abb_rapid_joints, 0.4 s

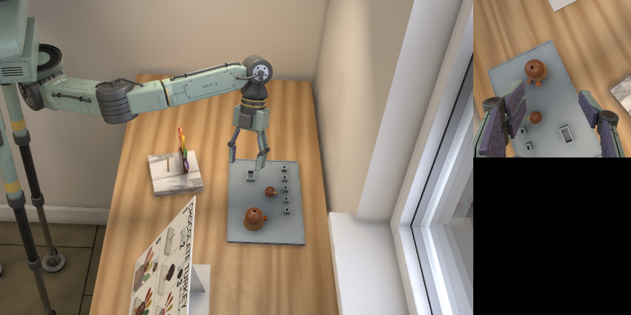R joints 56 113 -93 63 87 -108 128, 763 -346 164, -13 -41 -90, -82 55 -13, 70. Torso joints 608. Base. Camera 467 -1567 1377, 16 70 -69, 98 -17 5
MoveAbsJ [56.5,112.6,-92.6,63.1,87.0,-107.9,127.6], vmax, fine, tool0;
g_MoveTo 70.1;
Set_torso [607.9];
Set_base [0.0,0.0,0.0];

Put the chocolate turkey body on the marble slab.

MoveAbsJ [51.1,107.4,-97.3,48.3,80.0,-102.8,124.3], vmax, fine, tool0;
Set_torso [608.7];
